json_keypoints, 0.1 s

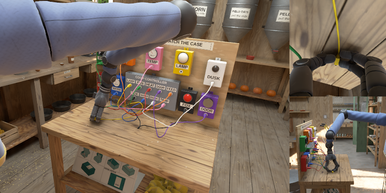R 670 29 6, -15 23 -96, -82 -57 -1, 9, tips 0 -17 159, 15 14 159, -15 13 160. Base. Camera -8 -683 542, 80 48 -37, 54 -84 8
{"arm": {"points": [688.6, 1.0, 121.4, 682.3, 37.1, 6.2, 658.6, 20.8, 6.0], "thumb": [0.0, -17.4, 159.2], "index": [15.2, 14.5, 158.6], "middle": [-15.2, 13.3, 160.5]}, "base": [0.0, 0.0, 0.000]}

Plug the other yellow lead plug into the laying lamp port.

{"arm": {"points": [688.9, 1.2, 119.4, 682.6, 37.8, 4.4, 658.9, 21.6, 4.2], "thumb": [0.0, -18.8, 159.1], "index": [15.2, 11.5, 160.1], "middle": [-15.2, 13.9, 159.5]}}
